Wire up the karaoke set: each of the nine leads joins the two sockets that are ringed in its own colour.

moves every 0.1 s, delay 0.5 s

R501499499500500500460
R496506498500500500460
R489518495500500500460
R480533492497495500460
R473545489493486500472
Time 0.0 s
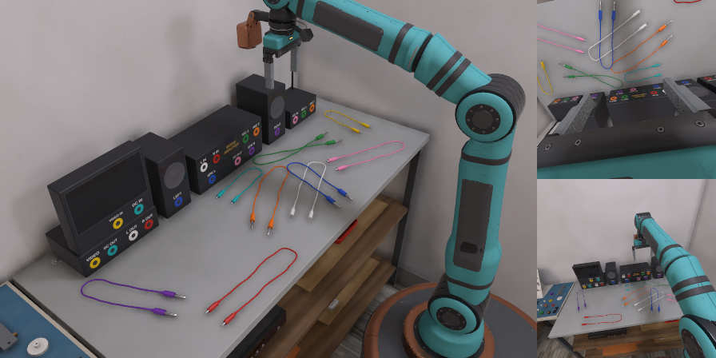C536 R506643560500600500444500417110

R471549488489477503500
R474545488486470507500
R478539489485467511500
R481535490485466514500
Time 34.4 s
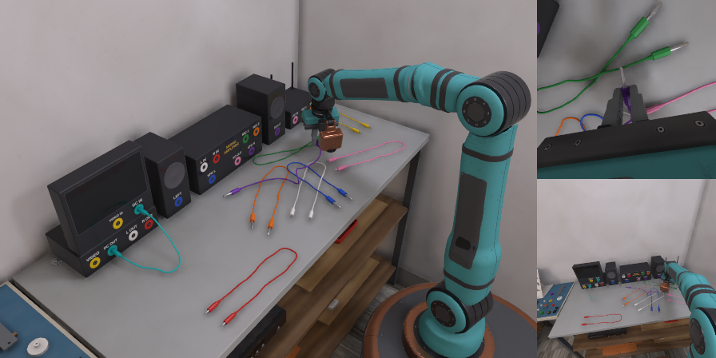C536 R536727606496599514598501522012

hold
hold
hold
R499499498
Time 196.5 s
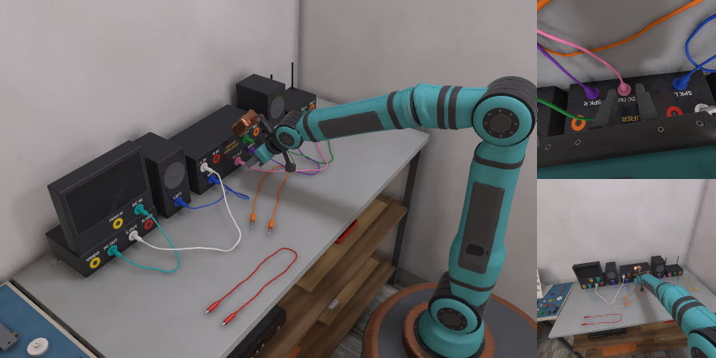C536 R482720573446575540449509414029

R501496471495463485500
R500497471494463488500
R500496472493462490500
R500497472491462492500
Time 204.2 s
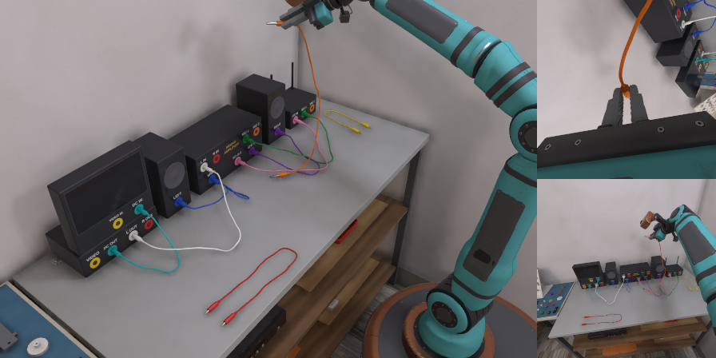C536 R507614582418552523515558420012

R532562552487519501500
R534564547487519501500
R535565543487519501500
R536567540487518500500
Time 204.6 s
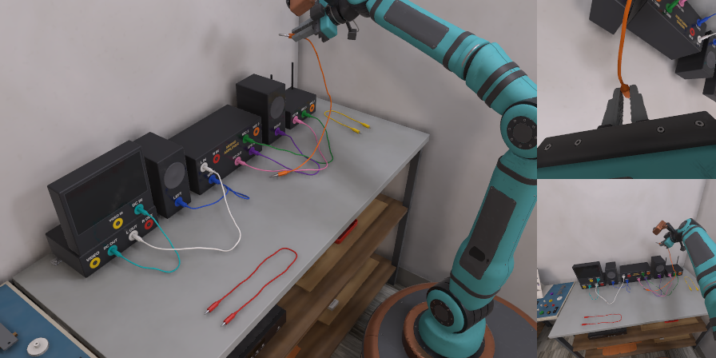C536 R516631602423556532496545411012

R536569538487517500500
R536568537488516500500
R536568536488516500500
R536567536489515499500
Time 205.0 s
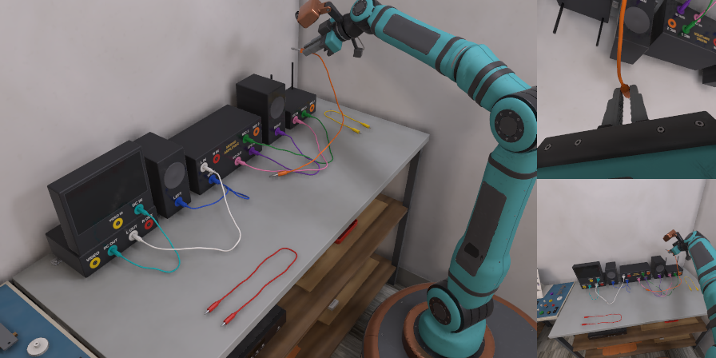C536 R526650620430559539476532408012

R535567535489514499500
R534566536490512498500
R530566536490510498500
R520562536491507498500
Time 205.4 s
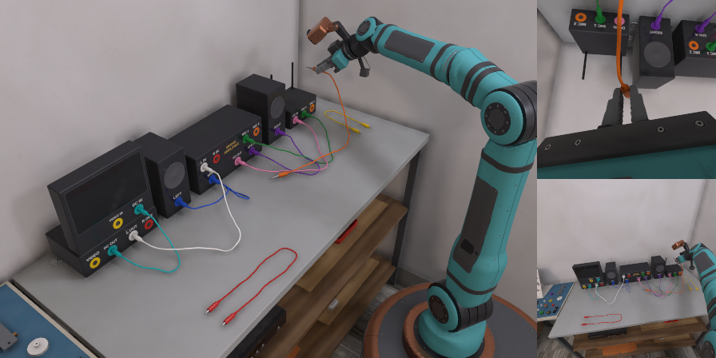C536 R537672633437565543458518411012

R510556535492505498500
R497544529494503498500
R489531523
R489517513
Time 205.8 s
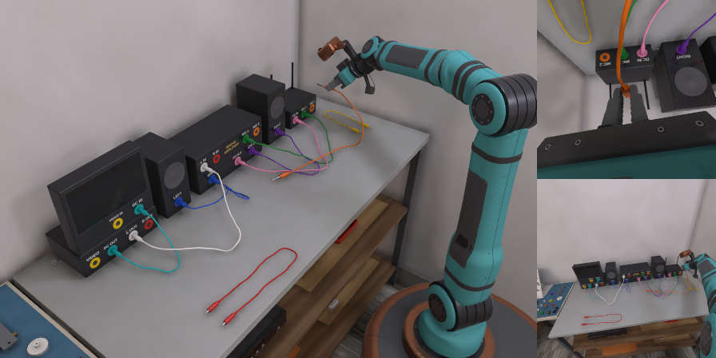C536 R549695645444571544444507417012

R493507506
R497501501500499500500
hold
hold
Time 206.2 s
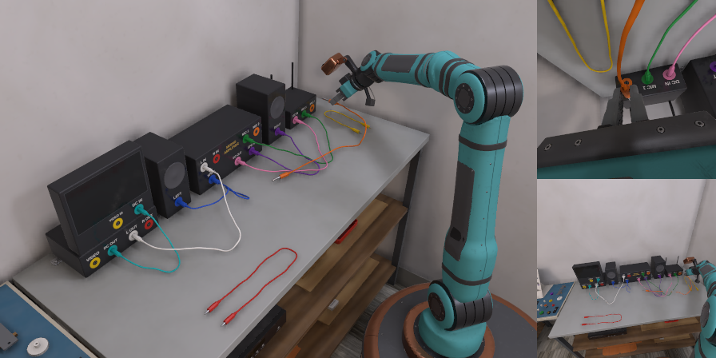C536 R554714657449576540439501421012

hold
R499505500
R498512501500501500500
R496518502
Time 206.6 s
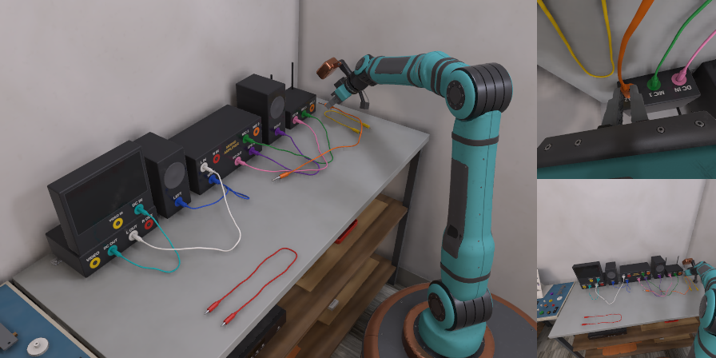C536 R551719661449577539439500421012

R494519503
R492516504
R491510506
R491504506
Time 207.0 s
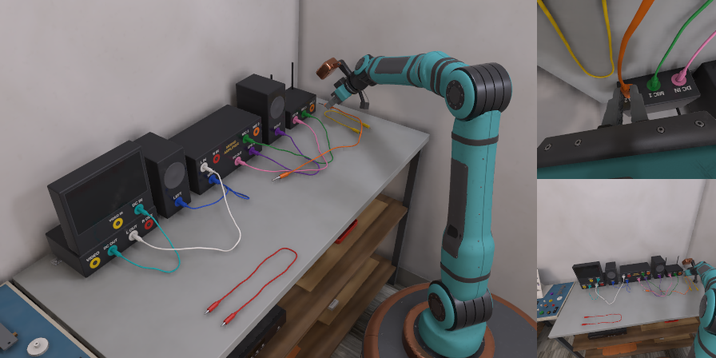C536 R550720661449577539439500421012

R492500505
R493499504
R493499504
R492499505
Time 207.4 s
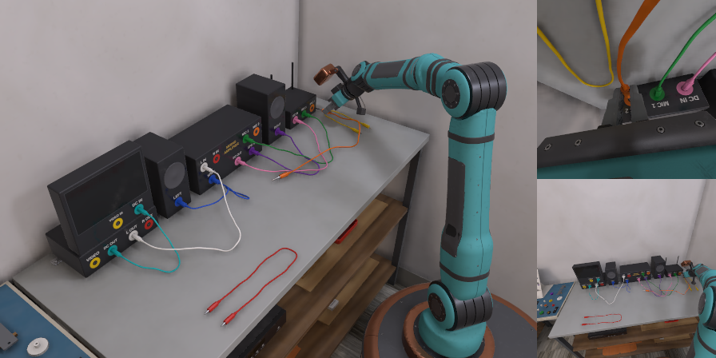C536 R548726662449577539438500421012

R491498506
R491498506
R491499506
R492499505
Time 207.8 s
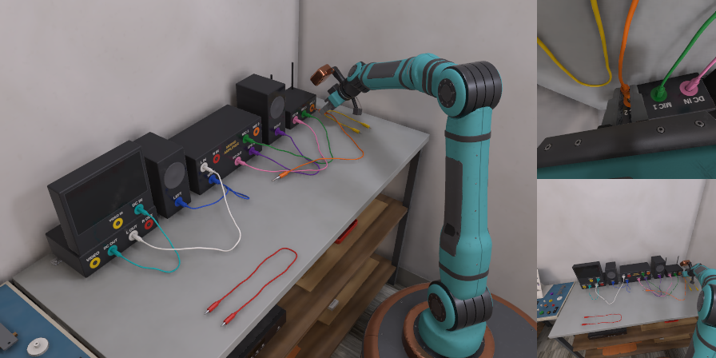C536 R546727665450577539438500421012

R491499506
R492499505
R492499505
R491500506
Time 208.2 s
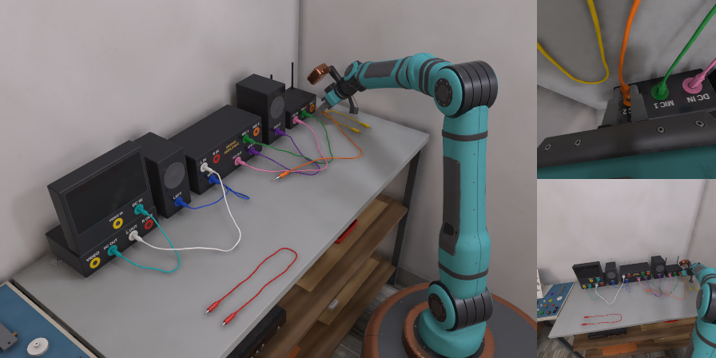C536 R543727667450577539438500421012

R490500507
R490500507
R490500507
hold
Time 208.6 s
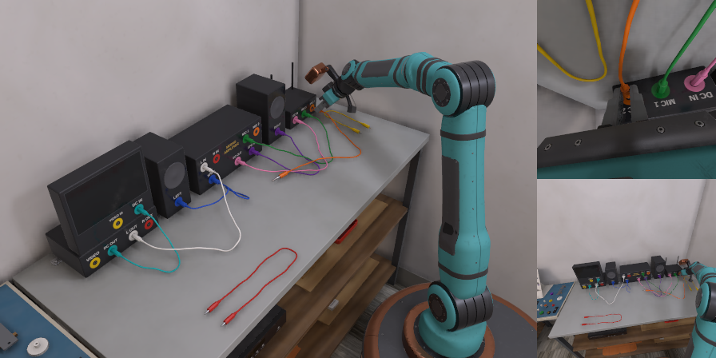C536 R541727668450578539438500421012

hold
hold
R496500502
R499499500
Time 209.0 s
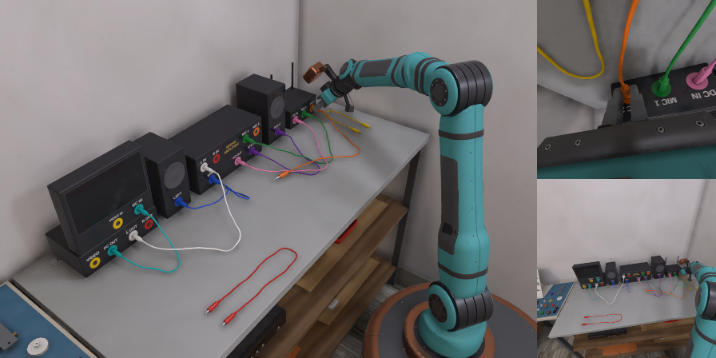C536 R539727669450577539438500421012

R500499499
R501498498
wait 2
R500498498501500501517
hold
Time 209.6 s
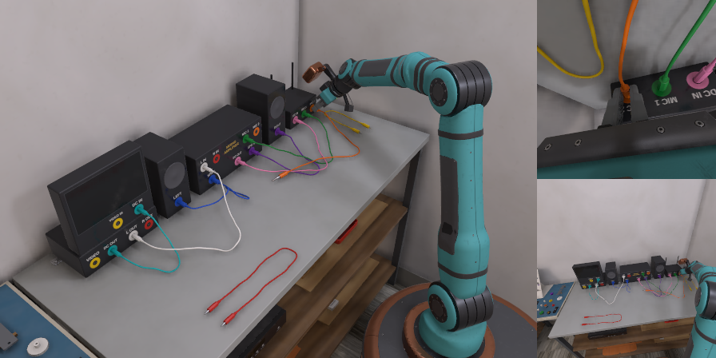C536 R539727670450578539438500421012

hold
hold
R502496498
R506486494
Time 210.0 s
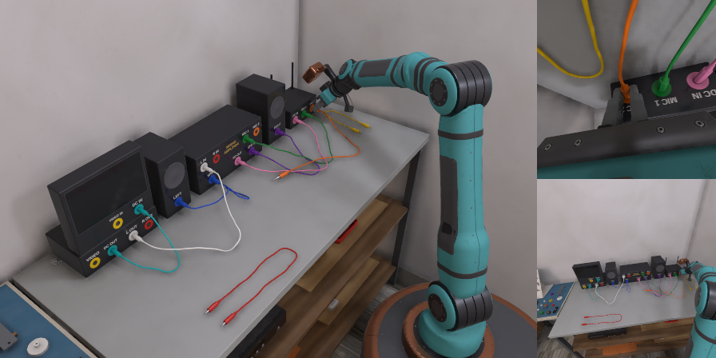C536 R539727669450577539438500421012

R511473486500499500500
R509463468501496500500
R504460450502491499500
R492468433502482497500
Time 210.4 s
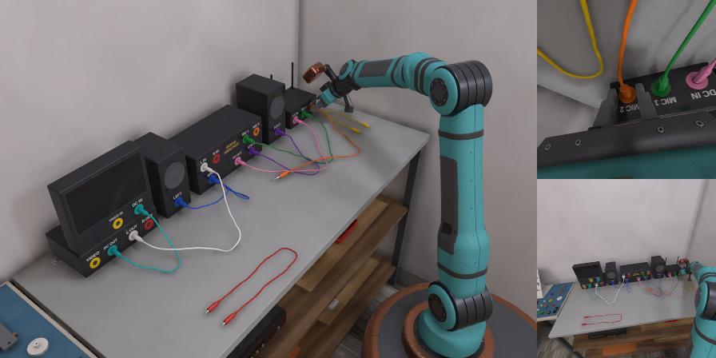C536 R539727669450577540438500421029

R481479424501473496500
R472491418500465495500
R467496416499461495500
R466499415499459496500
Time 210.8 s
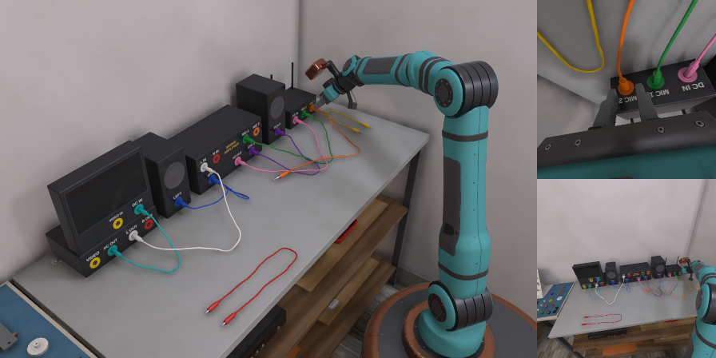C536 R542721666449577539439500421029

R466500415498458498500
R466501416498457500500
R467500417498457502500
R467500418497457503500
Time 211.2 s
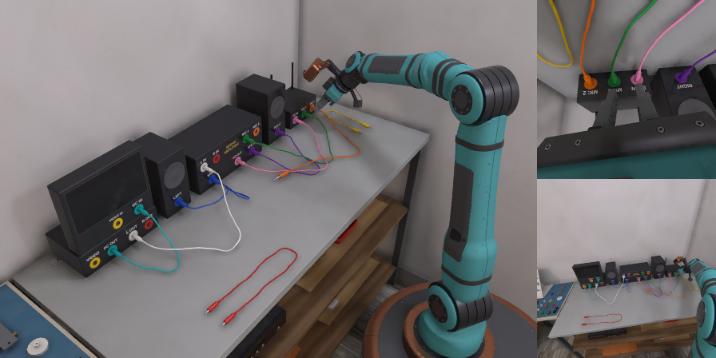C536 R537713643444578527461504408029

R468501419497458504500
R470504423496463504500
R473508430495470503500
R479514446495479502500
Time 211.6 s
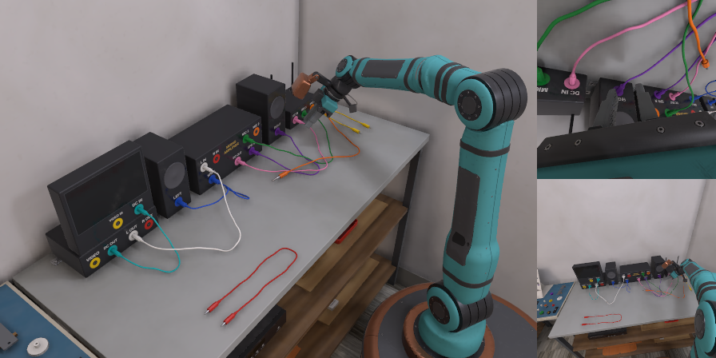C536 R526713616441580500506504400029

R486519463496487501500
R492516479
hold
hold
